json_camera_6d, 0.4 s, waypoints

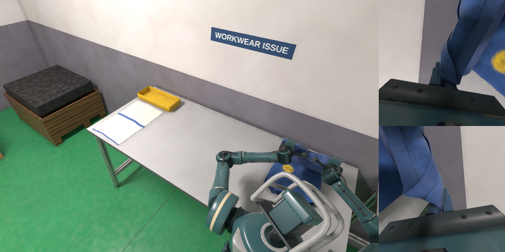R 758 186 1154, 55 -22 81, 21 -90 -39, 7. L 585 103 1248, 54 -25 80, -20 89 41, 9. Base. Camera 1923, 0 -75 -66
{"right": {"position": [0.758, 0.186, 1.154], "rotation": [-0.807, -0.388, 0.446, 0.214, -0.895, -0.391], "gripper": 0.007}, "left": {"position": [0.585, 0.103, 1.248], "rotation": [0.818, 0.383, -0.429, -0.200, 0.889, 0.412], "gripper": 0.009}, "base": [0.000, 0.000, 0.000]}

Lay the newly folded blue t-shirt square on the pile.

{"right": {"position": [0.697, 0.322, 1.153], "rotation": [-0.804, -0.387, 0.452, 0.211, -0.896, -0.392], "gripper": 0.004}, "left": {"position": [0.526, 0.239, 1.248], "rotation": [0.818, 0.383, -0.428, -0.201, 0.889, 0.411], "gripper": 0.006}, "base": [0.000, 0.000, 0.000]}
